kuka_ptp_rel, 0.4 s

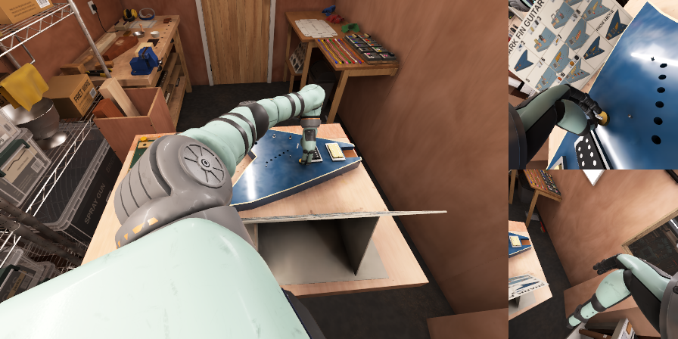R joints 147 41 -86 88 -103 109 -137, 339 35 574, 0 0 -100, 100 0 0, 81, tips 13 -10 103, 18 89 104, 3 90 105. L joints 47 52 -39 38 145 -129 -83, 441 437 57, 0 -1 -100, 47 88 -1, 0, tips 5 -37 101, 20 -50 105, 5 -47 103. Torso joints 436. Base. Head 60 49. Camera 32 67 606, 32 57 -75, 87 -50 0

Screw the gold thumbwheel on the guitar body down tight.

R: PTP_REL {A1 0.08, A2 0.04, A3 0.04, A4 0.11, A5 0.02, A6 0.05, A7 0.07}
L: PTP_REL {A1 -0.39, A2 0.71, A3 0.09, A4 1.50, A5 0.56, A6 -0.07, A7 0.87}
L: GRIP(20.1)
L: SET_thumb({thumb_x -0.5, thumb_y 25.1, thumb_z 6.2})
L: SET_index({index_x 2.5, index_y -18.2, index_z 3.4})
L: SET_middle({middle_x 0.3, middle_y -17.4, middle_z 3.7})
